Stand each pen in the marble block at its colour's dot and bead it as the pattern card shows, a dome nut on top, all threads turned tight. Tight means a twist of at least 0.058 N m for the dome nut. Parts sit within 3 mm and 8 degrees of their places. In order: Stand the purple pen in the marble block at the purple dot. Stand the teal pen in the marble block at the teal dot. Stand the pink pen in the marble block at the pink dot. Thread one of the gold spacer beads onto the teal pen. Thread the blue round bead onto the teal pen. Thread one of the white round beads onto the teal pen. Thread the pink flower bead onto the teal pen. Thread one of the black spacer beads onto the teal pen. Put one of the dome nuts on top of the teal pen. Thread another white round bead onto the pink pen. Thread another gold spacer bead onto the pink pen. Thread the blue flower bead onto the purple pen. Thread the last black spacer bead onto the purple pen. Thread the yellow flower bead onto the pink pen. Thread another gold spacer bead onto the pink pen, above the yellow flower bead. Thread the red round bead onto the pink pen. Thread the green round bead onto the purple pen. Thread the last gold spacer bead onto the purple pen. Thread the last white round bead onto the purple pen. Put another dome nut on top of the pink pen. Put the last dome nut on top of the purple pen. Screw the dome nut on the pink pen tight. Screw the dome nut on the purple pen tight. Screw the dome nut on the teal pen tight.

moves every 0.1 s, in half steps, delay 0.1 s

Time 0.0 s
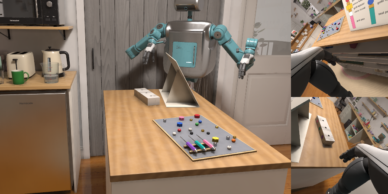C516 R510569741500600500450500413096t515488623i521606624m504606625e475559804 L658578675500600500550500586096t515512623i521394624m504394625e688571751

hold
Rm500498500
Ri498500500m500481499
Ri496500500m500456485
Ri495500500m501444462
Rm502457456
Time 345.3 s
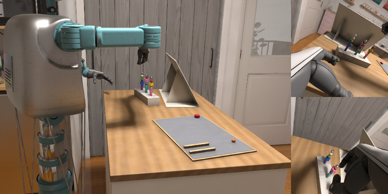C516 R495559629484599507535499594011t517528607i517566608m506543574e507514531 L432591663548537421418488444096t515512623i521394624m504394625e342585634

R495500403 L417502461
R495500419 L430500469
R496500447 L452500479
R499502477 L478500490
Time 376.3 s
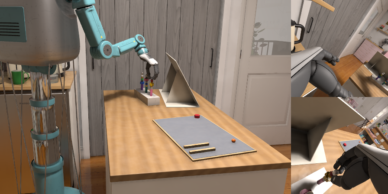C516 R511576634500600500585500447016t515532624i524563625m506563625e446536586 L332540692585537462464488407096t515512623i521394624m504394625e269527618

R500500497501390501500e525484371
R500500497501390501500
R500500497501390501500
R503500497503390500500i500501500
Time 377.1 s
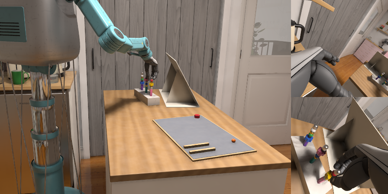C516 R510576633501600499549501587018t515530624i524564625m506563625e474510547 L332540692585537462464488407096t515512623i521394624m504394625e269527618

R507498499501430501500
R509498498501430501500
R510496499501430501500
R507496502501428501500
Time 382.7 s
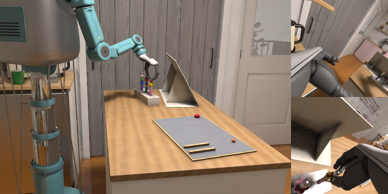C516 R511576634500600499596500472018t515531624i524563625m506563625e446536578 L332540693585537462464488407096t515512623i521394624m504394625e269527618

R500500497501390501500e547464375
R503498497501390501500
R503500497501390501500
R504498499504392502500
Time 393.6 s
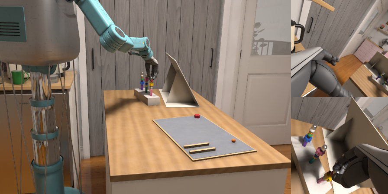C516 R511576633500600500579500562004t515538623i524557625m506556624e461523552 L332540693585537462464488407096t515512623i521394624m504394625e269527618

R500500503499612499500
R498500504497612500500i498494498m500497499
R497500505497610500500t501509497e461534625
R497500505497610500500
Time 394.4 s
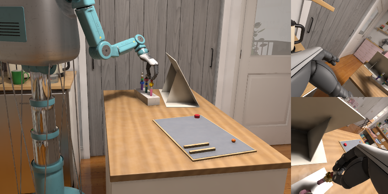C516 R511576634500600501557501418005t513536623i523556625m507557625e446533602 L332540693585537462464488407096t515512623i521394624m504394625e269527618

R498500504497592503500t505511496i499496498m499494497
R497498505497552503500
hold
Rt505513496i499494498m500494497
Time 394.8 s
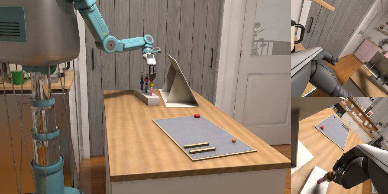C516 R511576634499600500517500402004t513537623i523557624m506557625e450527614 L332540693585537462464488407096t515512623i521394624m504394625e269527618

Rt505514495i499493497m500493496
R501498501t505515495m500492496
Rt505512496i498494498m499493497
R501498501500498500500t502505498i499498499m500497499
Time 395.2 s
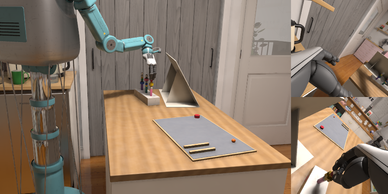C516 R511576634499600500518500402004t513538623i524556624m506557624e450527614 L332540693585537462464488407096t515512623i521394624m504394625e269527618

R500498500500494500500t500499500i500501500m500501500
R500498500501494499500i500501500m500501500
R500500500500490500500t500498500i500502500m500502500
R500500500500460500500t500498500i500502500m500502500
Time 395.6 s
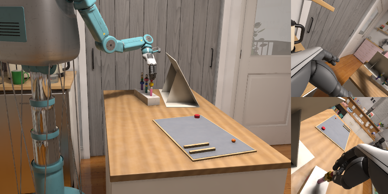C516 R511576634500600500523500403008t513536623i524559625m506559625e449528613 L332540693585537462464488407096t515512623i521394624m504394625e269527618

R499500499500422500500t500497500i500503500m500503500
R496500498500400500500
R497500497500394500500t501498500m500503500e481534388
R500500497500394500500t502498501i500502501e503520374
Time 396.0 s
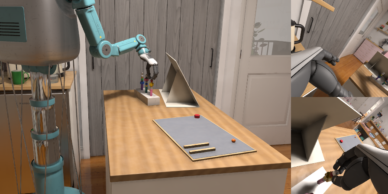C516 R511576634500600499578500437014t513533623i524561625m506562625e444536594 L332540693585537462464488407096t515512623i521394624m504394625e269527618

R499502499501394501500t502498501
R499502499501394501500t501498501e523490375
R500500497501396501500i500501500
R502500496501396501500
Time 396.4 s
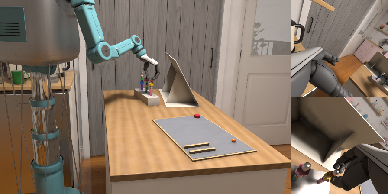C516 R511576634500600499599500510018t514531624i524563626m506563625e449534568 L332540693585537462464488407096t515512623i521394624m504394625e269527618

R503500497503398500500t501499500e563440393
R503498497503430500500
R501498499501472501500
R501500501501494501500
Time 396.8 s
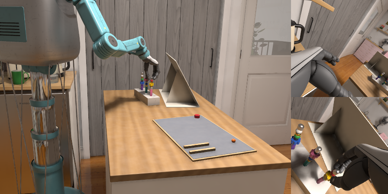C516 R511576633500600499582500557019t515530624i524564625m506563625e459525554 L332540692585537462464488407096t515512623i521394624m504394625e269527618

hold
hold
R503500497
hold
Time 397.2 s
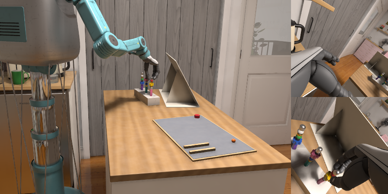C516 R511576633500600500582500558019t515530624i524564625m506563625e459525554 L332540693585537462464488407096t515512623i521394624m504394625e269527618

hold
R501500499
hold
hold
hold
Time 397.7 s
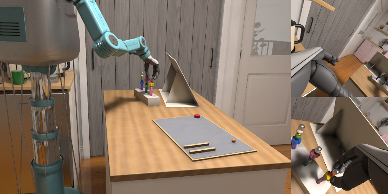C516 R511576633500600500582500558019t515530624i524564625m506563625e459525554 L332540693585537462464488407096t515512623i521394624m504394625e269527618

R501500501500504500500t500504500i500495500m500496500
R501500504500508500500t500505500
R500502503500508500500i500495500m500495500
R499502501500508500500t500504500i500496500m500496500
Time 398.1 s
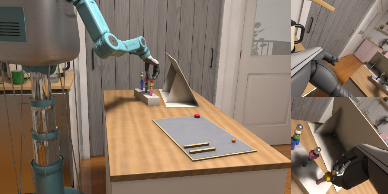C516 R511576633500600500584500554011t515534624i524559625m506559625e458526555 L332540693585537462464488407096t515512623i521394624m504394625e269527618

R500500500500506500500t500501500i499498500m500499500
R500500500500512500500t501511497i498494498m500496498
R500500497500546500500t502519493i498491496m499492496
R499500499500584500500t501513495i499493497m500495497
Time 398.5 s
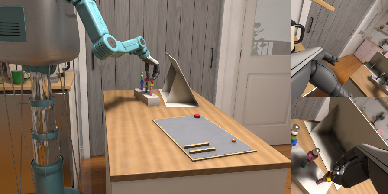C516 R511576633500600500592500540005t515537624i523557625m506557624e454529559 L332540692585537462464488407096t515512623i521394624m504394625e269527618

R497498503500602500500t502511496i499493498m500494498
R498498504499606499500t503511496e463530618
R500498503499606499500t504513495m499493497
R501498501499606499500t504514495
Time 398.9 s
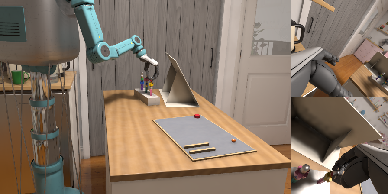C516 R511576633500600501594501466004t513537623i524555625m506557625e445536582 L332540693585537462464488407096t515512623i521394624m504394625e269527618

R501500501499606501500t505513496
R503498503499606501500t506511497m500494498
R503498503497606500500t504510497m500496498e532460605
R503498500497598500500t504509497i499496498
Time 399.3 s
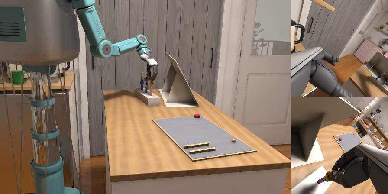C516 R511576634499600501543501410003t512538623i524555625m506556625e447531607 L332540693585537462464488407096t515512623i521394624m504394625e269527618

R501498499500562500500t504508497m500496498
R500498500500524500500t505507498i499497499
Rt505504499i499500500m501496499
Rt504506499i499499500m501495498
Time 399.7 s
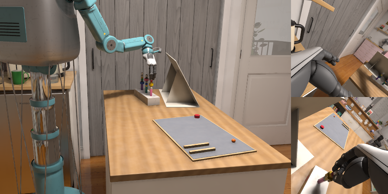C516 R511576634499600500517501401004t513537623i524555625m506558625e450527613 L332540693585537462464488407096t515512623i521394624m504394625e269527618

hold
hold
Rt501506498m499496498
Rt501505498
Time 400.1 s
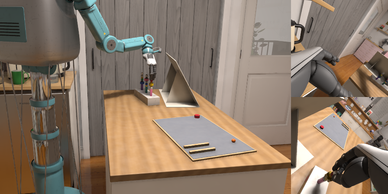C516 R511576634499600500517500401005t514537624i524556625m507558625e450527613 L332540693585537462464488407096t515512623i521394624m504394625e269527618

Ri499498499
Rt501504499m500497499
Rt501506498
Rt501507498i499497499m500496498
R501500501500498500500t500504499i500498500m500498499
R500500503500496500500t500499500i500499500m500499500
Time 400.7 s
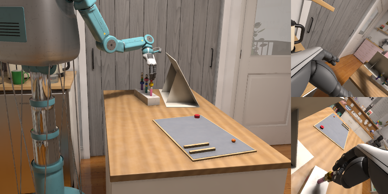C516 R511576634499600500518500402006t513536624i524557625m506558625e450527613 L332540693585537462464488407096t515512623i521394624m504394625e269527618

R499498501500494500500i500501500m500501500
R499500499500492500500t501498500i500502500m500502500
R500500500500472500500t501498500i500503500m500503500
R500500500500434500500t500497500i500503500m500503500
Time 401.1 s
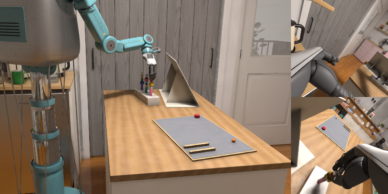C516 R511576634499600500528500404010t514534624i524558626m506560625e449529611 L332540693585537462464488407096t515512623i521394624m504394625e269527618

R499500499500404500500t500497500i500503500m500503500
R497500497500394500500t501498500i500504500m500503500e477536389
R497500497500394500500t501498500e498522374
R499502499500394500500
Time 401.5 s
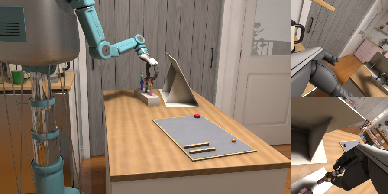C516 R511576634500600499585500448017t514531624i524563625m506563625e445536589 L332540693585537462464488407096t515512623i521394624m504394625e269527618

R500502497501394501500i500501500e521494372
R500500497501394501500t501499501
R500498497503394500500
R501498499503396500500e561442390
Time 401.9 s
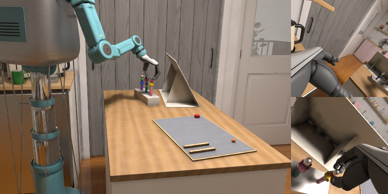C516 R511576633500600499597500524019t515530624i524563625m506564625e451532564 L332540693585537462464488407096t515512623i521394624m504394625e269527618

R503498497501420501500
R503498497501460501500
R503500500
hold
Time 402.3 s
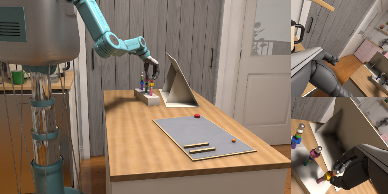C516 R511576633500600499582500557019t515530625i524563625m506564625e459525553 L332540693585537462464488407096t515512623i521394624m504394625e269527618

hold
R501500501501504501500t500506500i500495500m500495500
R503500503501506501500
R503500503500506500500t500506500i500494500m500495500
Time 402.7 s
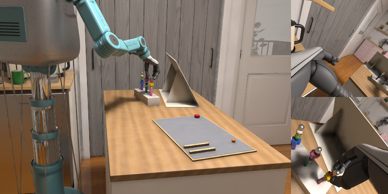C516 R511576634500600500583500555012t515533625i524560626m506560625e459525554 L332540692585537462464488407096t515512623i521394624m504394625e269527618

R500500500500508500500t500504499i500498500m500499500
R499500499500508500500t501509497i499496498m500496498
R500500500500514500500t501514495i499494497m500494497
R500500500500546500500t501512496
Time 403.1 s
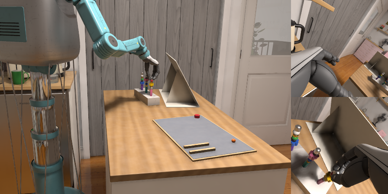C516 R511576633500600500587501549006t515537624i524558625m506559625e457527556 L332540692585537462464488407096t515512623i521394624m504394625e269527618

R500500500500582500500t501512496i499494498m500494497
R499500501499602499500t502513495i498494498m500493497
R498500504499606499500
R500498503499606499500e478516621
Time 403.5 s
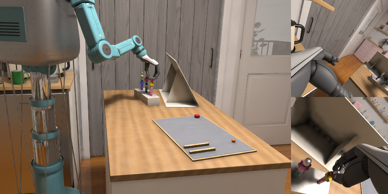C516 R511576634499600500599501485004t513538623i524556624m507558625e446536576 L332540693585537462464488407096t515512623i521394624m504394625e269527618

R501498501497606500500t505513496
R504498502497606500500
R501498501500606500500
R501500501500606500500t508513496i500498500
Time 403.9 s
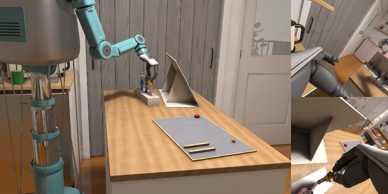C516 R511576634499600501560501420004t512538624i523554624m507560625e446534601 L332540693585537462464488407096t515512623i521394624m504394625e269527618

R501500501497596500500t507512496i500500501
R499498501497560500500t506510497i500502501m499492497
Rt503508497
R499498499500504500500t500506498
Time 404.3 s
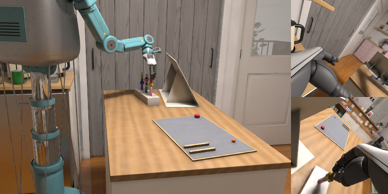C516 R511576634499600500517500402002t518540623i523554624m506561626e450527613 L333540693585537462464488407096t515512623i521394624m504394625e269527618

Rt499506498m499490496
Ri500499500
R500500500500498500500t499504499m500495498
R500500500500496500500t500501500i501500500m501500500
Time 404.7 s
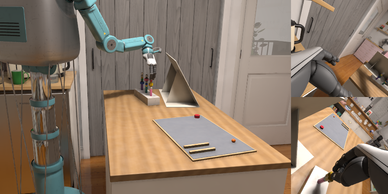C516 R511576634499600500517500402003t517539624i523554625m506560625e450527613 L332540693585537462464488407096t515512623i521394624m504394625e269527618

R500500500500494500500t501500500i500501500m500502500
R500500500500492500500t501499499i500503500m500502500
R500500500500478500500t500498499i500503500m500502500
R499500499500450500500i500504500m500503500e483526451
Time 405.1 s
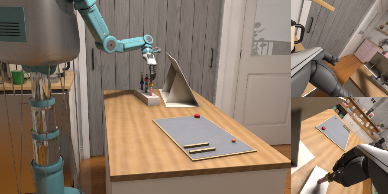C516 R511576634499600500526500403007t518537623i523556624m506562626e449528612 L332540693585537462464488407096t515512623i521394624m504394625e269527618

R497500500500426500500t500496500i500504500m500504500
R499500499500418500500t499496501i500504501m500502500
R499500499501416501500t499496501i500504501m500500499
R499500499501416501500t498496501m500499500
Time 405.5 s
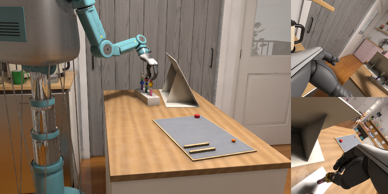C516 R511576634499600499575500433015t517533624i523561625m506565626e445535595 L332540693585537462464488407096t515512623i521394624m504394625e269527618

R499500499501416499500i500502500m500499500e500510401
R499500499501418499500t498498500
R499500499500432500500
R501500499501464501500
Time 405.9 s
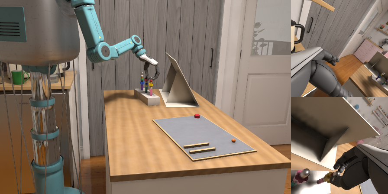C516 R511576634500600499599500485018t516530624i523563625m506564626e447536576 L332540692585537462464488407096t515512623i521394624m504394625e269527618

Ri500501500
hold
R500500500
R499500499500502500500t500505500i500496500m500494500
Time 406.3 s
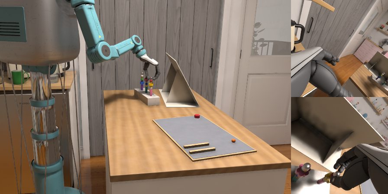C516 R511576634499600500599501490019t515530624i523564625m506564626e447536575 L332540693585537462464488407096t515512623i521394624m504394625e269527618

R497500500500506500500
R497500500500508500500i500496500m500494500
R499500501500506500500t500504500i500495500m500496499
R500500500500506500500t500504499i500498500
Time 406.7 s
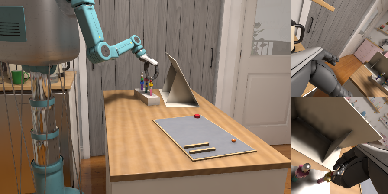C516 R510576634499600500599500486009t515535624i523559625m506558626e446536576 L332540693585537462464488407096t515512623i521394624m504394625e269527618

R500500500500508500500t501513496i499495498m500494497
R500500500500508500500t501512496
R501500501500506500500t501510496
R503500500500526500500t500510496i499496498m499493497
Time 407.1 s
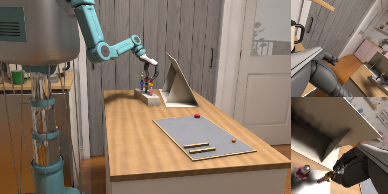C516 R510576634499600500598501480005t516537624i523558625m507558625e446536578 L332540693585537462464488407096t515512623i521394624m504394625e269527618

R503500500500564500500t500511496
R503500503500594500500t501512496i499495499m499492497e501494606
R503500503499606499500t503516494i499494498m500490495
R501500501497608500500t504519493i499493498m500488495
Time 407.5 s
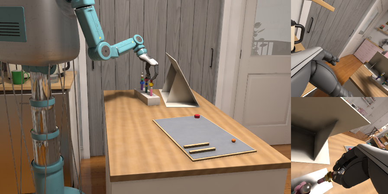C516 R511576634500600501570501429005t513537623i523556624m506558626e445535597 L332540693585537462464488407096t515512623i521394624m504394625e269527618

R501500501499608501500t505520492m499487494
R500498503500588500500t506519493
R499498501500548500500t507517493i499495498m499488494
R500498500t507515495i499495498m500489495
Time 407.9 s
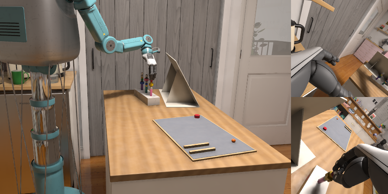C516 R511576634499600500518501402003t512538623i523556624m505558625e450527613 L332540693585537462464488407096t515512623i521394624m504394625e269527618

Rt506514495m500490495
Rt506513495i499495498
R500498500500498500500t503508498i499497499m500495498
R500498500500496500500t500501500i500499500m500499500
